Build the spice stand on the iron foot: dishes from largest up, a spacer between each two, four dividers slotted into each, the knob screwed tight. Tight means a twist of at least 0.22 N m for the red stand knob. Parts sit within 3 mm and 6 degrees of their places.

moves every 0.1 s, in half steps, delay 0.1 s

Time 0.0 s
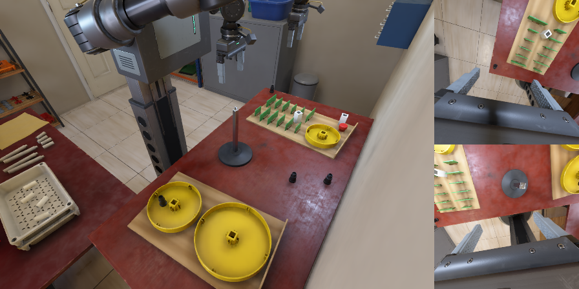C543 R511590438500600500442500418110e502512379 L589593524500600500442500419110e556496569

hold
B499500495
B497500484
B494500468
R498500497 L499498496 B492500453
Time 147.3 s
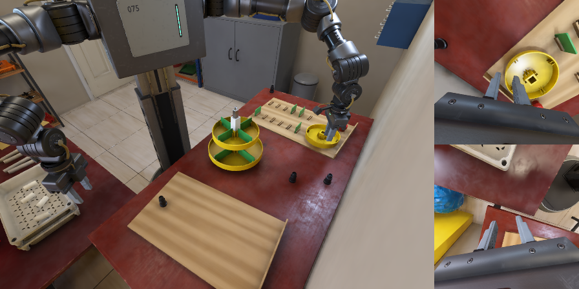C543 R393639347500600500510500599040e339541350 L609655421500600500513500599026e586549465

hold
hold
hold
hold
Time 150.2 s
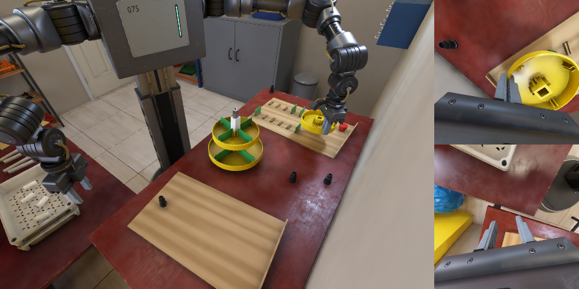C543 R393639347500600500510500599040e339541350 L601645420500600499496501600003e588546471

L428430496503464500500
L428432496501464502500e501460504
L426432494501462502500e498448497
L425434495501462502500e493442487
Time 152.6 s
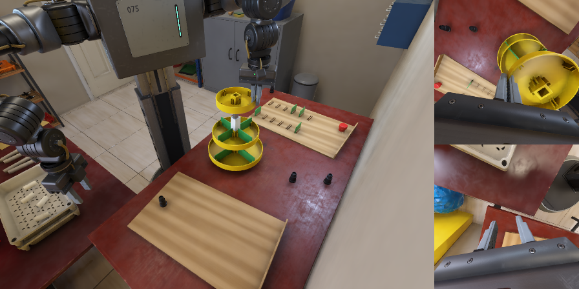C543 R393639347500600500510500599040e339541350 L530605413500600500405500530003e574513449

L500524500
L500524500e500514493
L501522502e497510492
L500518503
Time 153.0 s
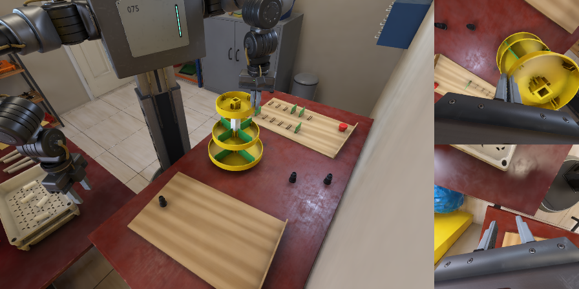C543 R393639347500600500510500599040e339541350 L530610413500600501404500529003e574516447

L498518501
L500522500
L500528500
L500530500
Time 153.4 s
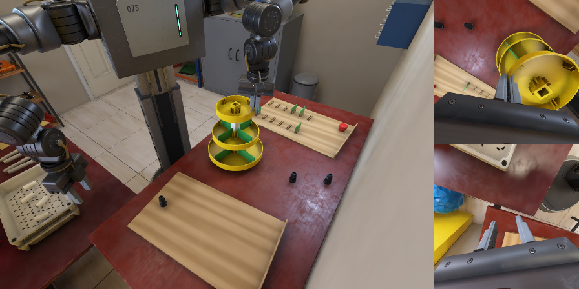C543 R393639347500600500510500599040e339541350 L530615413500600501404500529003e574519446

L500524500
L500514500499500498514
hold
hold
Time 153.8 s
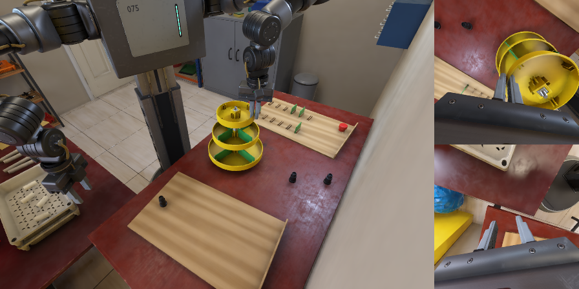C543 R393639347500600500510500599040e339541350 L530619413501600500404500529013e574523444

L500500500
hold
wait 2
L500488500
L501474502
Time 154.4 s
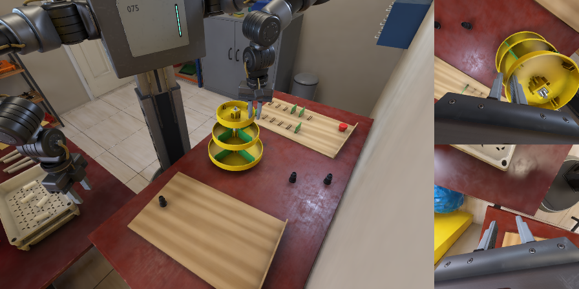C543 R393639347500600500510500599040e339541350 L530619413500600501404500529017e574523444

L504460505
L510454507500502500504
L531466522501506502500
L555488534501510502500e532488561
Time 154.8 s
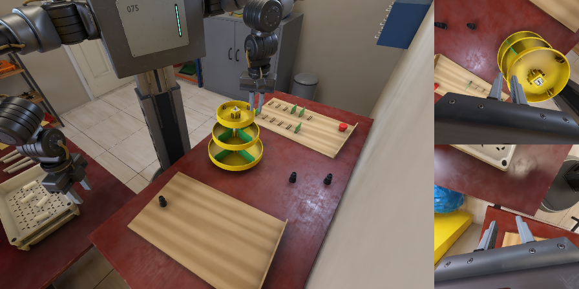C543 R393639347500600500510500599040e339541350 L532611414500600500405500530021e575518447

L573510546500514500500
L580526553500516500500
L578540552500516500500
L575548549500516500500
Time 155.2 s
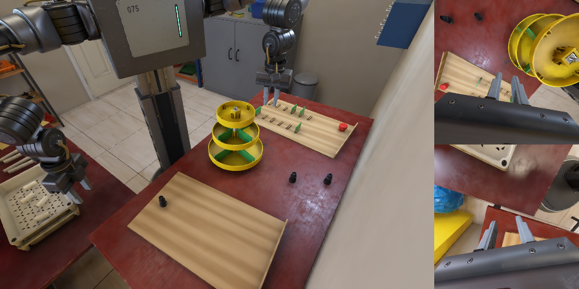C543 R393639347500600500510500599040e339541350 L548614424500600500408500540021e583519463

L574552550500516500500
L572552549499516498500e522534571
L573554546499516498500
L573558546500516500500
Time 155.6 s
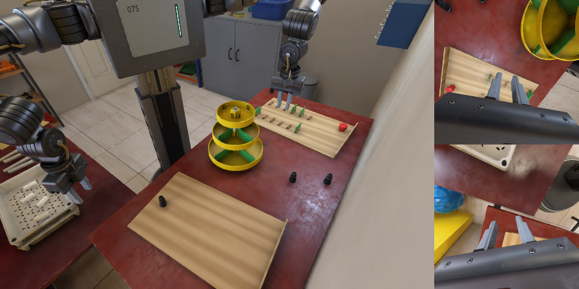C543 R393639347500600500510500599040e339541350 L563625435500600500414500551021e590528480

L570562546500516500500
L567562545499516498500e507548561
L564562545499514498500
L562564541499514498500
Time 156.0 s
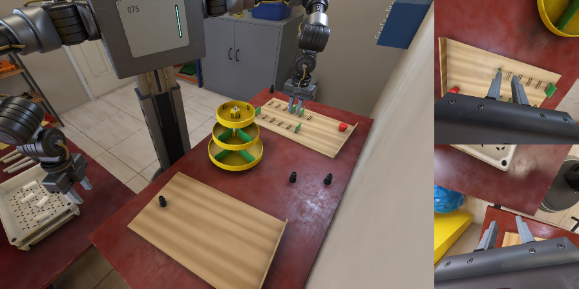C543 R393639347500600500510500599040e339541350 L578639445499600500421499561021e592537494

L551560532499512498500
L538554525500508500500e499534518
L521540512
L509526506
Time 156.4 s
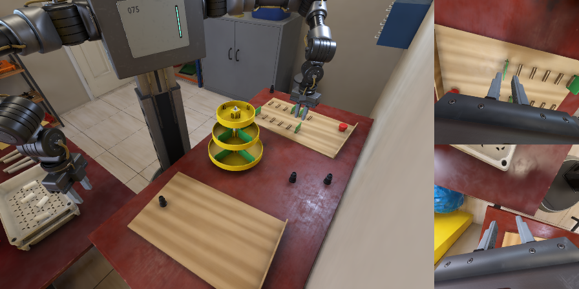C543 R393639347500600500510500599040e339541350 L589651452499600500426499567021e592544500

L503512500
hold
hold
hold
hold
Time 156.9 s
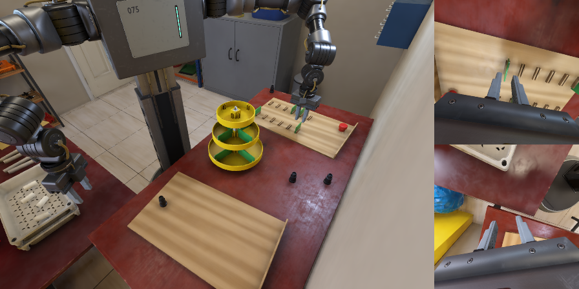C543 R393639347500600500510500599040e339541350 L589654452499600500426500567021e592547500

L500510500
L500522500
L500534500
L500540500
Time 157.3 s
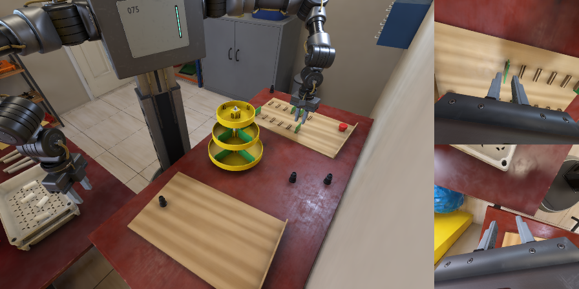C543 R393639347500600500510500599040e339541350 L589657452499600500426500567021e592548499

L500536500499500498500
L500524500
hold
L498502501
